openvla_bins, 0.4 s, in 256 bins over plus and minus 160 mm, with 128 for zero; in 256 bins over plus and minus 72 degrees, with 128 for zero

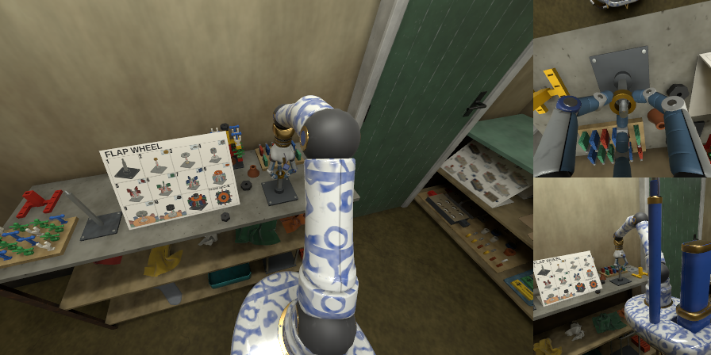R 56 -17 819, 0 70 72, -91 -30 29, 30, tips 0 -23 145, 21 12 145, -20 12 145. Base. Camera 688, 0 -70 -72

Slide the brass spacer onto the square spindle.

129 152 153 128 128 128 28 128 128 128 128 128 128 128 128 128 128 128 128
